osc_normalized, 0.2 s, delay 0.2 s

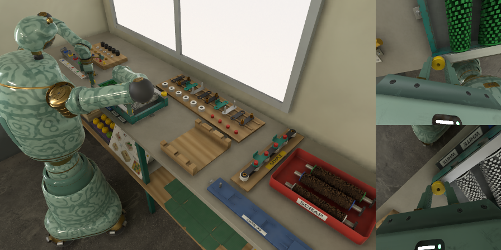R 360 -198 78, -1 0 -100, 44 90 0, 31. L 358 202 78, -1 0 -100, -42 -91 0, 30. Base. Camera -122 -1181 888, 50 56 -66, 74 -68 -2

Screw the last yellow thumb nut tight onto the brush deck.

[0.000, 0.000, 0.000, 0.000, 0.000, 0.000, 0.13, 0.000, 0.000, 0.000, 0.007, 0.004, -0.004, 0.13, 0.000, 0.000, 0.000]
